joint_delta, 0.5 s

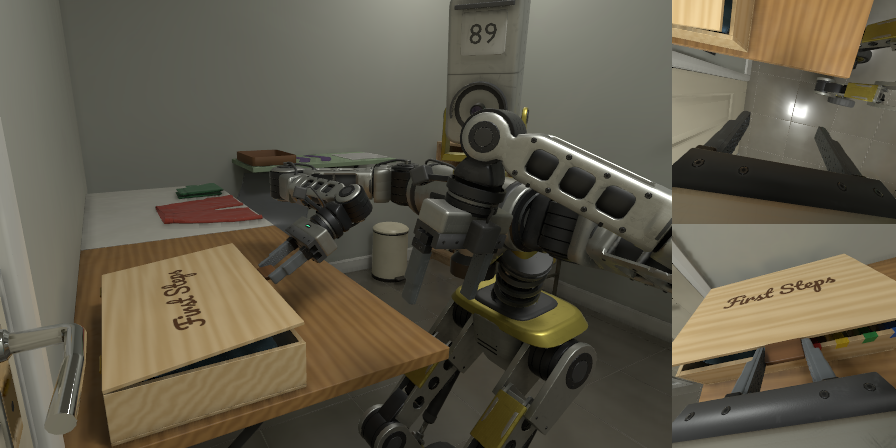R joints 89 38 -89 137 -148 99 95, 444 -101 116, 84 0 -54, 0 -100 0, 50. L joints 103 69 -68 129 -66 100 -26, 319 225 182, 14 -17 -97, -99 1 -14, 90. Torso joints 256. Base. Camera 690 638 423, -44 -86 -27, -89 46 1

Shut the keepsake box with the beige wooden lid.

R481502488501486490505492 L500501500501500500500500
